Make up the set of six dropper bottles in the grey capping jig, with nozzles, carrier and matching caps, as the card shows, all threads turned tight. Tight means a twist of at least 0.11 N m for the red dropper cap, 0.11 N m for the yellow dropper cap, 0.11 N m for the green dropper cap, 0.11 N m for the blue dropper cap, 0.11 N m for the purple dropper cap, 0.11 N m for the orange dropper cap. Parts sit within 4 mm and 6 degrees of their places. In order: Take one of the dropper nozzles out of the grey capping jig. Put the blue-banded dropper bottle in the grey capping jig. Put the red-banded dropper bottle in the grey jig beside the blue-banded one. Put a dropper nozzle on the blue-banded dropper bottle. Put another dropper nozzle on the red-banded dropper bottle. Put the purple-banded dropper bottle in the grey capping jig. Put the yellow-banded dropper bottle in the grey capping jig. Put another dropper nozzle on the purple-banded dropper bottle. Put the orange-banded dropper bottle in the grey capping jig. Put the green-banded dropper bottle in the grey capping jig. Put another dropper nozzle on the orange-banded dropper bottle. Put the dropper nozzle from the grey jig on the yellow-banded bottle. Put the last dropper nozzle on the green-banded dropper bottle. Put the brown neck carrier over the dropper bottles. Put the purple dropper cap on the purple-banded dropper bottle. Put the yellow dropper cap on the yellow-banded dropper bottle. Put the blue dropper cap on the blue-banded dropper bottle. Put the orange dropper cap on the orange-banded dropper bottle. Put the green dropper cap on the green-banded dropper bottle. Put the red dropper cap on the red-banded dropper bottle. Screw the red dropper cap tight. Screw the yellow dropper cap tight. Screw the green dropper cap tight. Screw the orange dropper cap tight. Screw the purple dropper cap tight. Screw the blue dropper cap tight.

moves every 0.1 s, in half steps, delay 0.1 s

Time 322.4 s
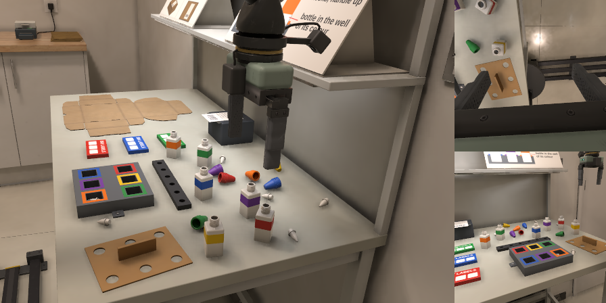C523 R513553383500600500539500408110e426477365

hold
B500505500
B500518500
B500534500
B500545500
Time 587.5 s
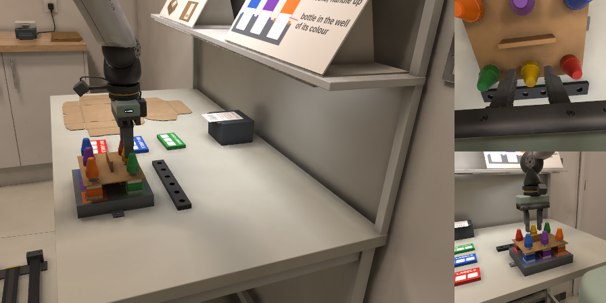C523 R448590458500600500453500588037e431471393

R500510500500390500500e542532472
R500506500500398500500e554546462
R500504500500438500500
hold
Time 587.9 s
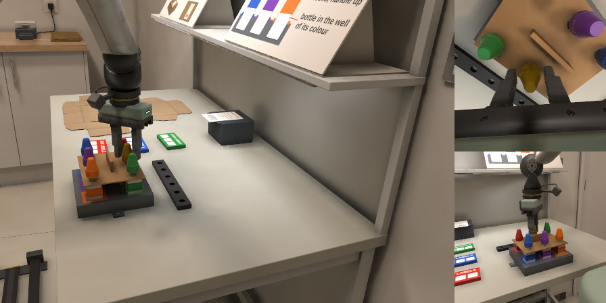C523 R448592458500600500403500524037e442479386

hold
hold
R500500500500500500485
R500500500
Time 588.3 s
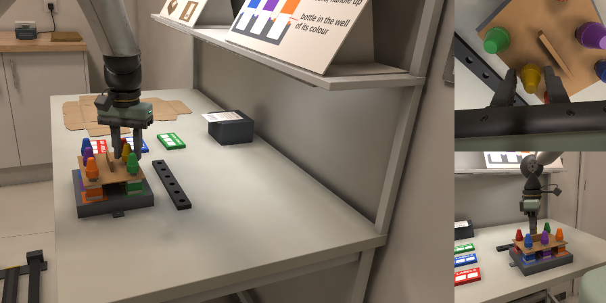C523 R449593458500600500401500516037e443481385

hold
hold
R500500500500508500495
R500500500500550500500
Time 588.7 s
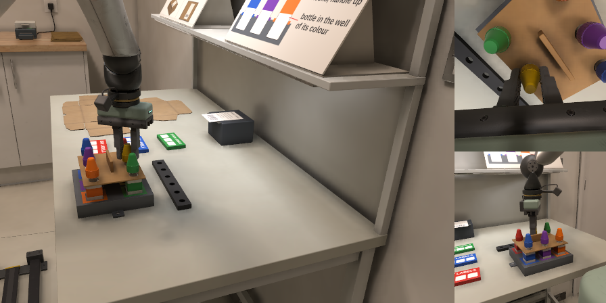C523 R449592458500600500401500517025e443481385

R500500500500594500500
R500500500500610500500
R500500500500612500500
R500500500500614500500
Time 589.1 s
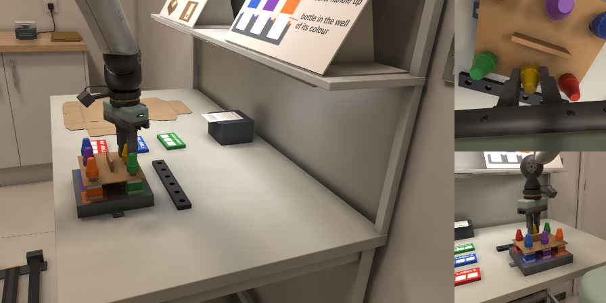C523 R449593458500600500435500576025e437476390

R500500500500614500500
R500500500500614500500
R500500500500614500500
R500500500500614500500
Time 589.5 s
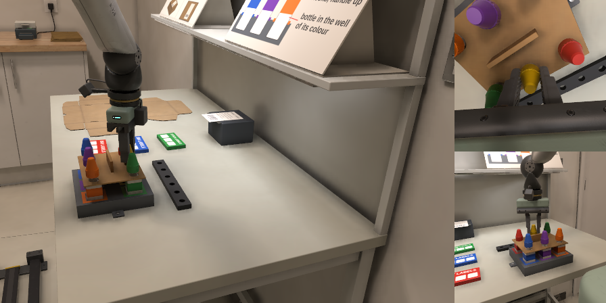C523 R449593458500600500518500598025e429470397

R500500500500614500500
R500500500499614499500
R500500500499614499500
R500500500500614500500
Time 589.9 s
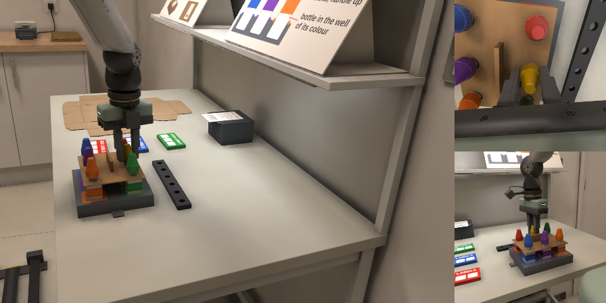C523 R449593458500600500582500557025e422467403

R500500500500614500500
R500500500500614500500
R500500500500614500500
R500500500500612500500
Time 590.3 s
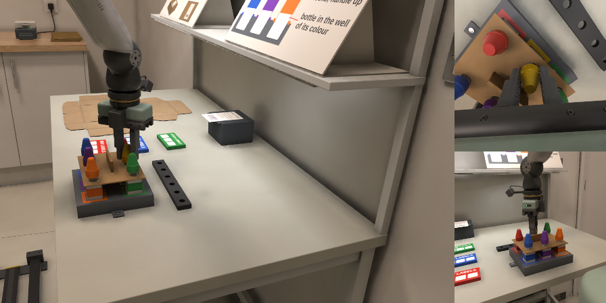C523 R448593458500600500592500462025e417466409

R500500500500614500500
R500500500500614500500e485498516
R500500500500614500500
R500500500499614501500
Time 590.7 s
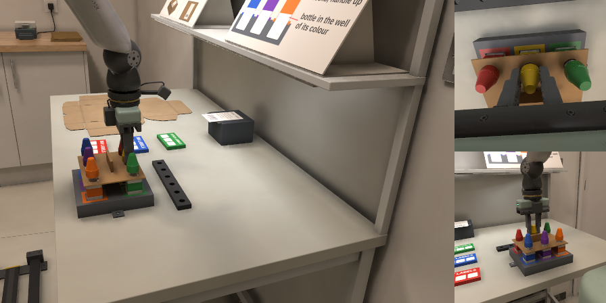C523 R448593458500600500529500404025e412465413

R500502500499614501500
R500502500500614500500
R499500499500614500500
R500500500500614500500
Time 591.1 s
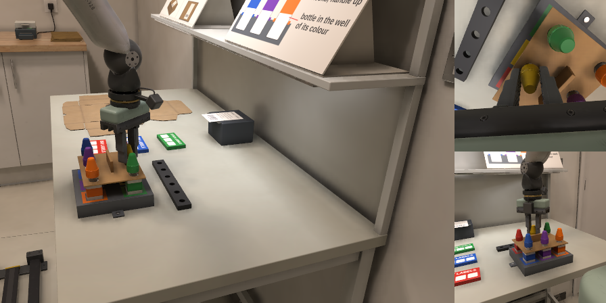C523 R449593458500600500444500417025e408465417

R500500500500614500500
R500500500500612500500
R500500500500614500500
R500500500500614500500
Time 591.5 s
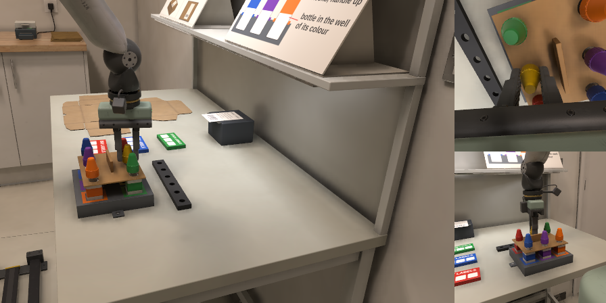C523 R449593458500600501400500491025e403465422

R500500500500606500500
R500500500500564500500
R500500500500520500500
hold
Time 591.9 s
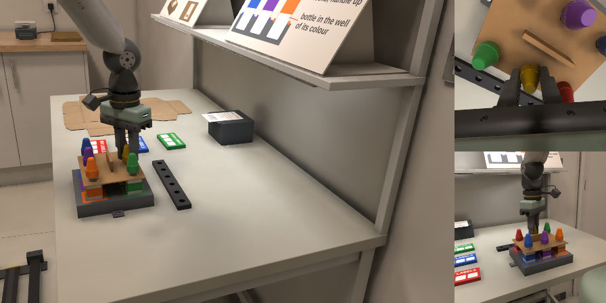C523 R449593458500600501413500549025e399466426

hold
R500500500500500500512
hold
hold
hold
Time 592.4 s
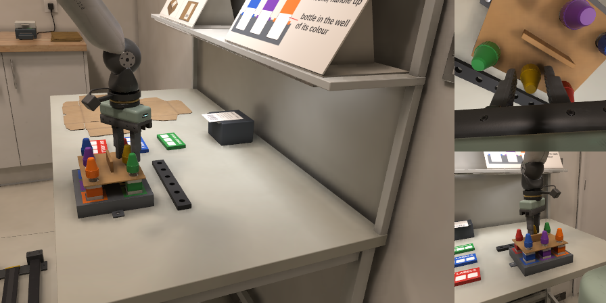C523 R449593458500600501414500550037e399466426

R500500500500474500500
R500500500500426500500
R500500500500396500500
R500500500500388500500
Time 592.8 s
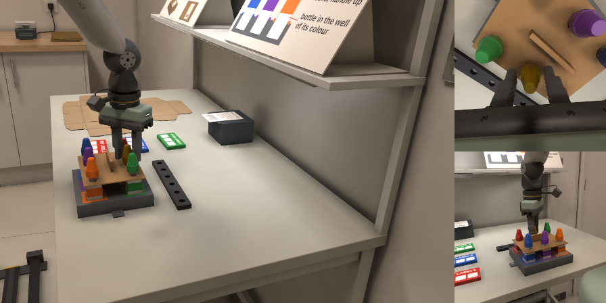C523 R449593458500600500403500526037e401465424

R500500500500386500500
R500500500500386500500
R500500500500386500500
R500500500500386500500
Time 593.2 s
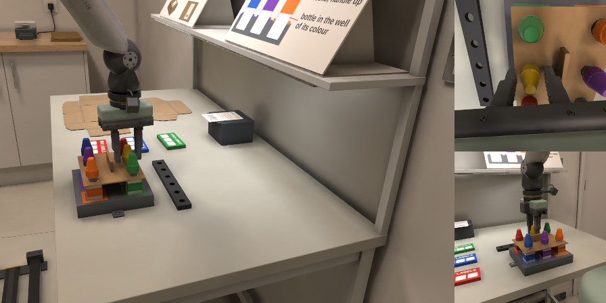C523 R449593458500600500413500451037e405465420

R500500500500386500500e525502474
R500500500500386500500
R500500500500386500500
R499500501499386501500
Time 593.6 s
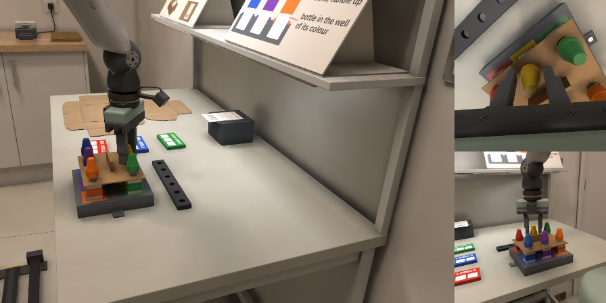C523 R449593458500600500494500400037e410465415

R500500500499386501500
R501500499500386500500
R500500500500388500500
R500500500500388500500
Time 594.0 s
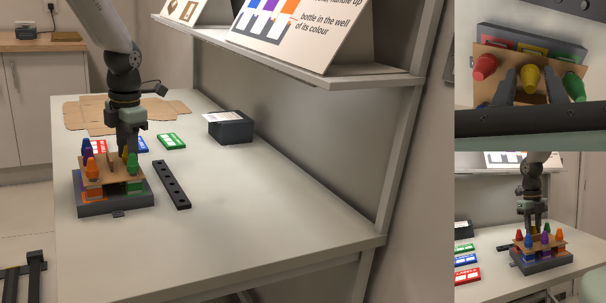C523 R449593458500600499574500432037e415465411

R500500500500386500500
R500500500500386500500
R500502500500386500500
R500500500500386500500
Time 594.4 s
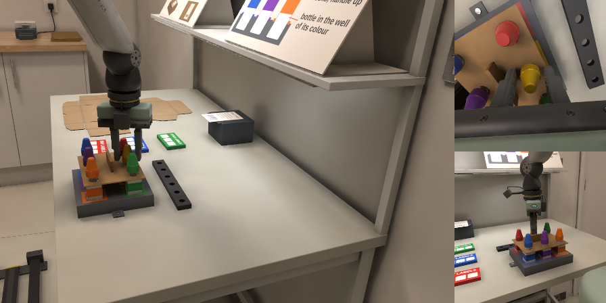C523 R449593458500600500599500514037e420467406

R500500500500386500500
R500500500500386500500
R500500500500388500500e536516468
R500500500500388500500
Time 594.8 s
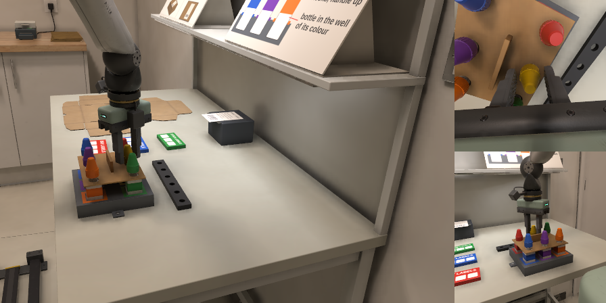C523 R449593458501600500551500586037e426469401

R501502499500386500500
R500502500500386500500
R500500500500386500500
R500500500500386500500
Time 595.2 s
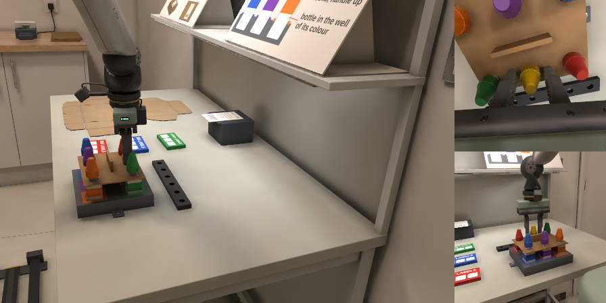C523 R449593458501600500466500594037e434473393

R499500501500386500500
R499500501500386500500
R500500500500414500500
R500502497499460501500
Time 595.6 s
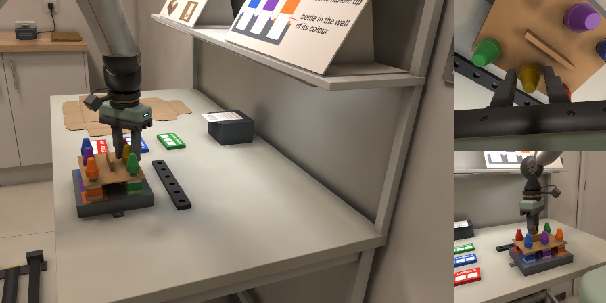C523 R449593459501600500406500533037e442480386

hold
R499500501
hold
hold
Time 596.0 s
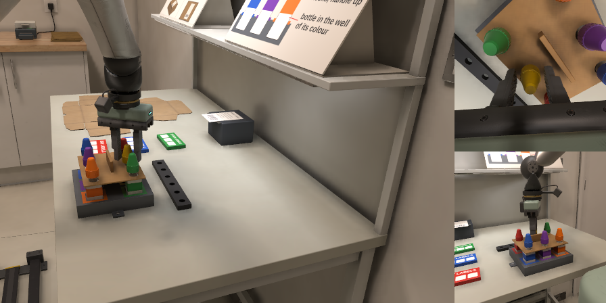C523 R448593458500600500401500516037e444482385

R500500500500500500485
hold
hold
hold
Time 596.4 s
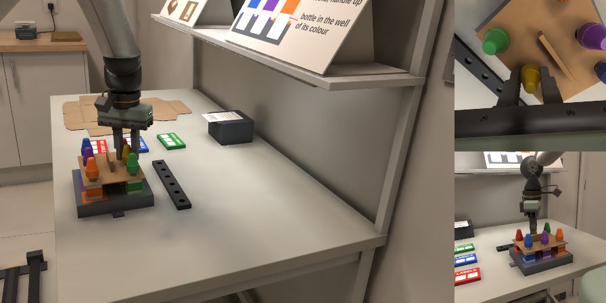C523 R448593458500600500401500516025e444482385

R500500500500508500495
R500500500500550500500
R500500500500594500500
R500500500500610500500
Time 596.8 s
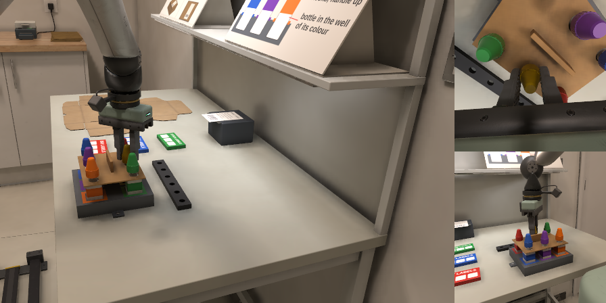C523 R448593458500600500409500542025e443480386

R500500500500612500500
R500500500500614500500
R500500500500614500500
R500500500499614499500
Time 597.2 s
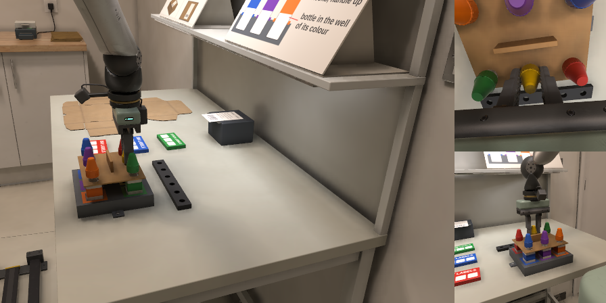C523 R448593458500600500474500597025e434473393

R500500500499614499500
R500500500500614500500
R500500500500614500500
R500500500500614500500
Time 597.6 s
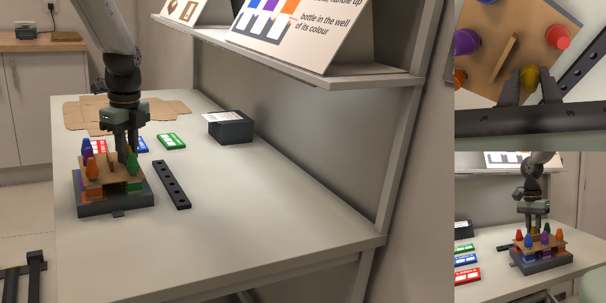C523 R449593458500600500559500581025e426469400

R500500500500614500500
R500500500500614500500
R500500500499614501500
R500500500499614501500
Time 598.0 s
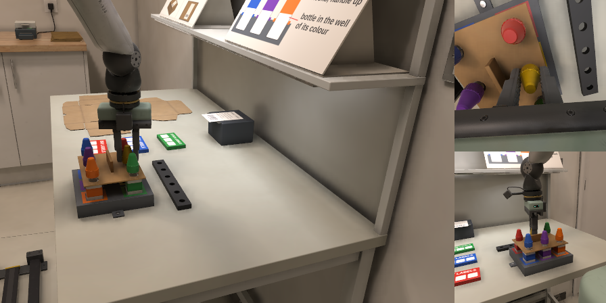C523 R449594458500600500600500505025e420467406

R500500500500614500500
R499500499500612500500
R500500500500614500500
R500500500500614500500
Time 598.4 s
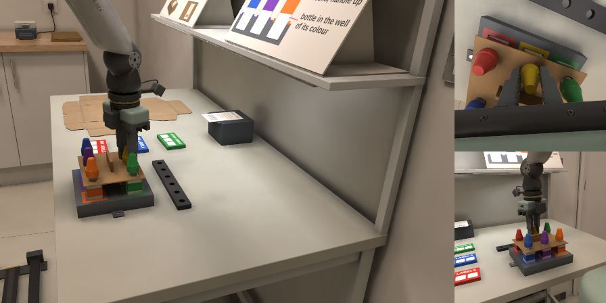C523 R449594458500600500568500426025e415465411

R500500500500614500500
R500500500500614500500e487500515
R500500500500614500500
R500502500500614500500
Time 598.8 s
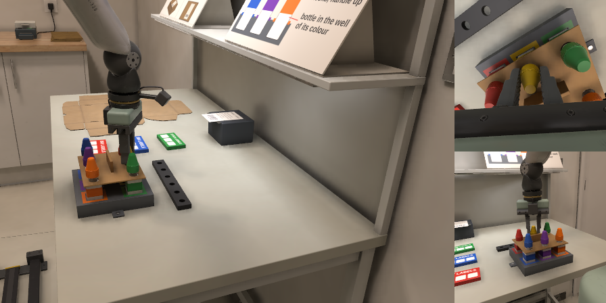C523 R449594458500600500485500401025e410465415

R500502500500614500500
R500500500500614500500
R500500500500614500500
R500500500500612500500
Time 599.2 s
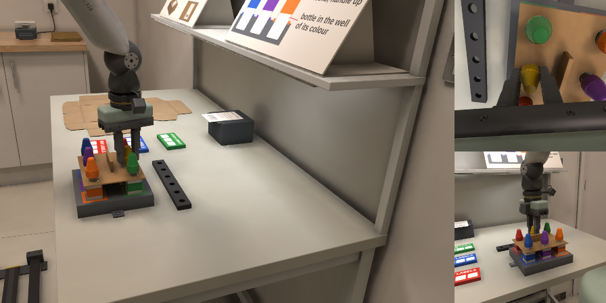C523 R449594458499600500414500449025e406465420

R500500500500612500500
R500500500500614500500
R500500500500606500500
R500500500499564499500
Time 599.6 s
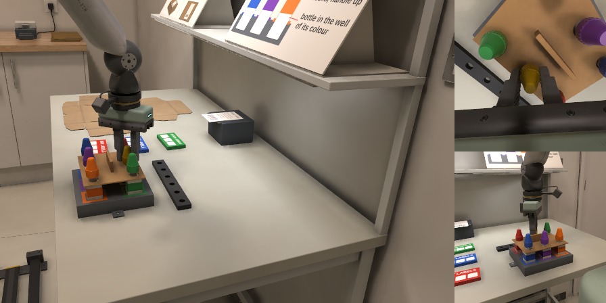C523 R449594458499600501406499533025e402466425

R500500500499522499500
hold
hold
R500500500500500500512
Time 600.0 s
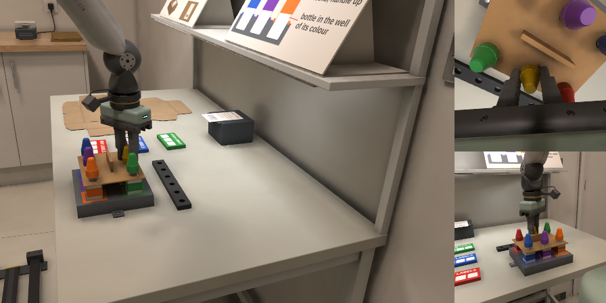C523 R449594458500600500414500551025e400466426

hold
hold
hold
R500500500500490500500
R500500500500450500500
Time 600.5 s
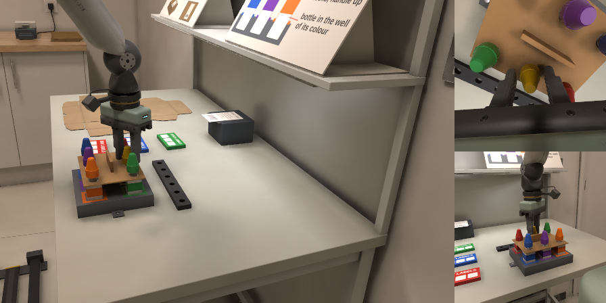C523 R449594458500600500414500551037e400466426

R500500500500410500500
R500500500500392500500
R500500500500388500500
R500500500500390500500
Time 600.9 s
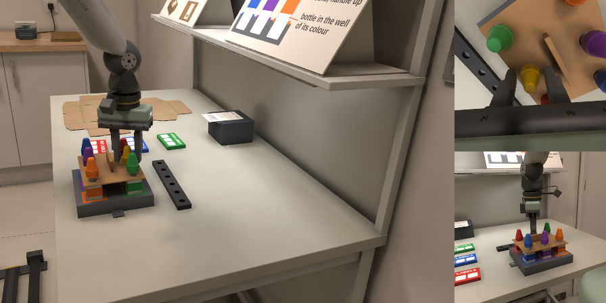C523 R449594458500600500400500505037e403465423

R500500500501390501500
R500500500501388501500
R500500500500388500500
R500500500500388500500
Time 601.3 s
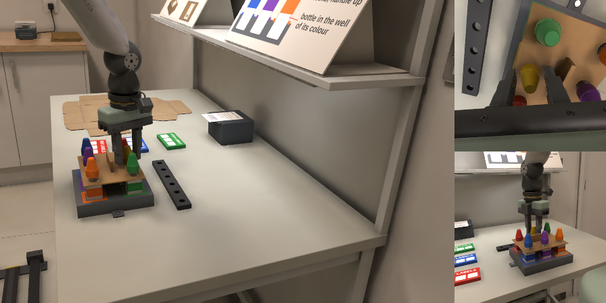C523 R449594458500600500440500420037e407465419

R500500500500388500500
R500500500500390500500
R500500500500390500500
R500500500500390500500e527504476
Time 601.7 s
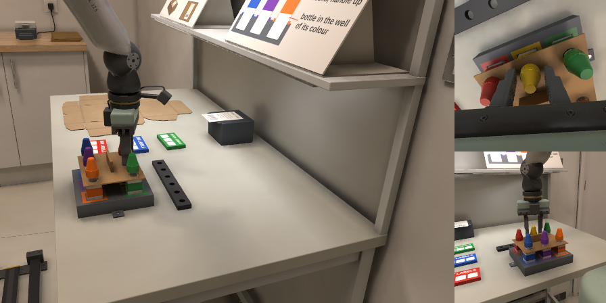C523 R448594458500600500522500402037e412465415

R500500500500388500500
R501500499500388500500
R500500500500390500500
R500500500500390500500
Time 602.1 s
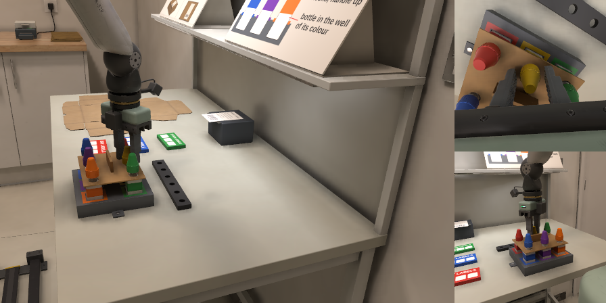C523 R449594458500600500589500454037e417466409

R500502500500388500500
R500502500500388500500
R500500500500390500500
R500500500500390500500
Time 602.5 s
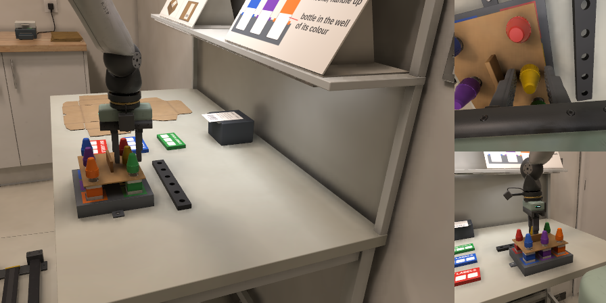C523 R449594458500600500593500538037e422467405

R500500500500390500500
R500500500500388500500
R500500500500388500500
R500500500500390500500
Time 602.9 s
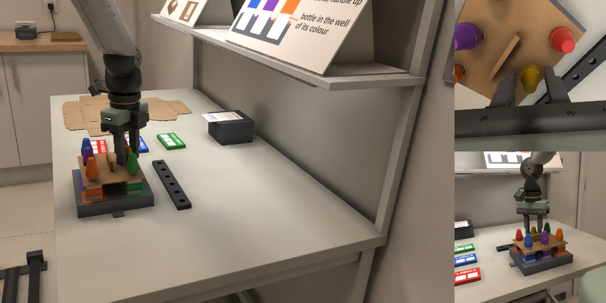C523 R449594458500600500531500595037e429470399

R500500500500390500500
R499500499500388500500e540526464
R500502500501396501500
R500502500501438501500
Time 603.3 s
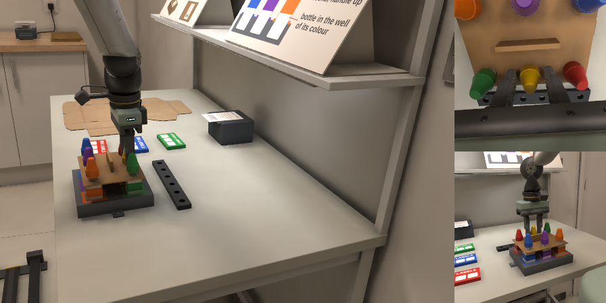C523 R448594458500600500448500585037e436475392

R500500500500480500500
hold
hold
R500500500500502500484
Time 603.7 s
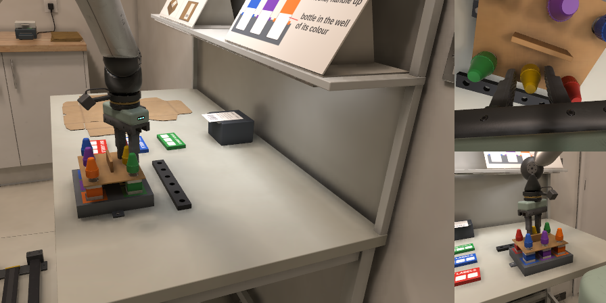C523 R449594458500600500426500567037e440477389

hold
hold
hold
R500500500500508500500
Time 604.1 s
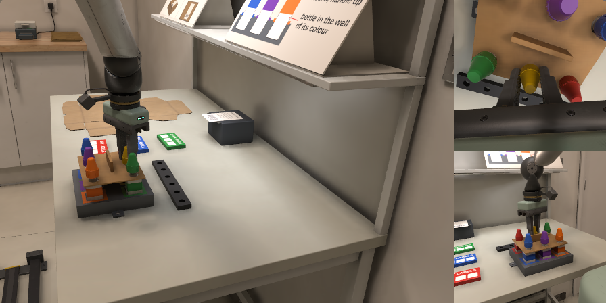C523 R449594458500600500426500568025e439477389

R500500500500548500494
R500502500500592500500
R500502500500610500500
R500500500500612500500
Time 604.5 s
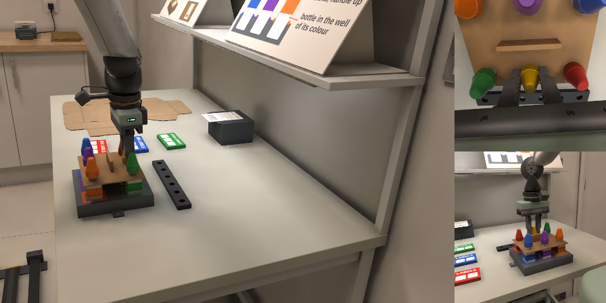C523 R449594458500600500466500594025e436474392

R500500500500612500500
R500502500499612499500
R500502500499614499500
R500500500500614500500
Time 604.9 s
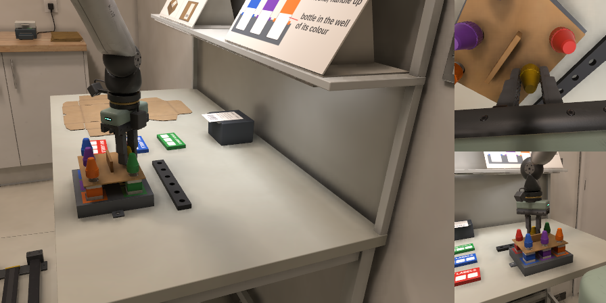C523 R448594458500600500551500586025e428470399

R500500500500612500500
R500502500500612500500
R500502500500612500500
R500500500500614500500
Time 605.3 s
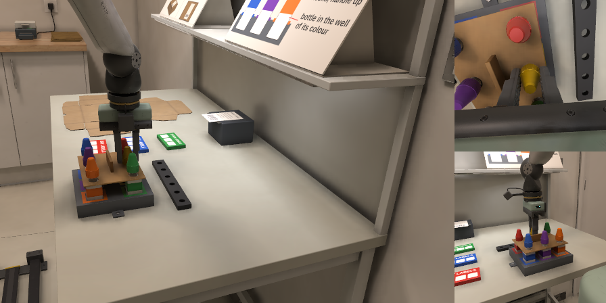C523 R448594458500600500599500516025e421467406

R500500500500614500500
R500502500500612500500
R500502500500612500500
R500500500500612500500
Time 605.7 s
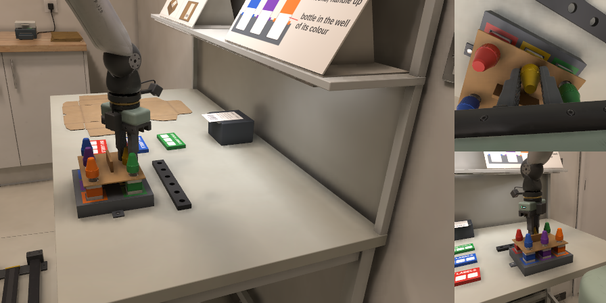C523 R449594458500600500575500434025e416466411

R500500500500612500500
R500500500500612500500
R500500500500612500500
R500502500500614500500
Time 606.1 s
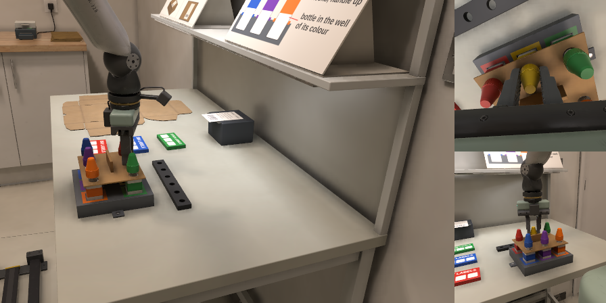C523 R449594458500600500498500400025e411465416

R500502500500614500500
R500500500500612500500e487502515
R500500500500612500500
R500500500500610500500
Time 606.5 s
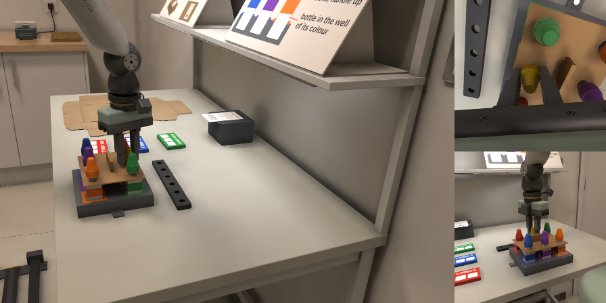C523 R449594458500600500422500438025e407465420

R500500500500598500500
R500500500500584500500
R500500500500578500500
R500500500500574500500
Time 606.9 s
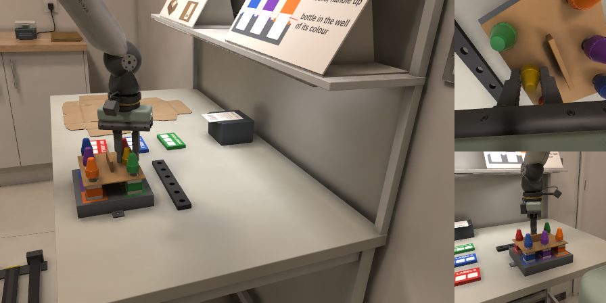C523 R449595458500600500400500506025e403466424

R500500500500552500500
R500500500500530500500
R500502500500516500500
R500502500500510500500
